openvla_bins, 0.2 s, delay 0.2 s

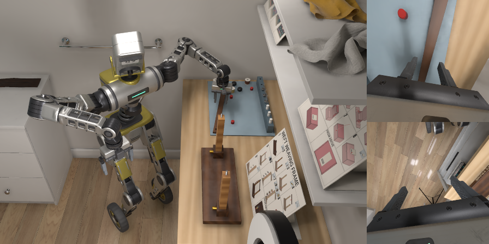R -267 175 1497, 0 73 68, 79 -42 45, 110. L 217 -122 2113, 0 73 68, -98 -14 15, 52. Base. Camera 1437, 0 -73 -68

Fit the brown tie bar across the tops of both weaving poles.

128 128 128 128 128 128 255 128 141 139 128 128 128 122 128 128 128
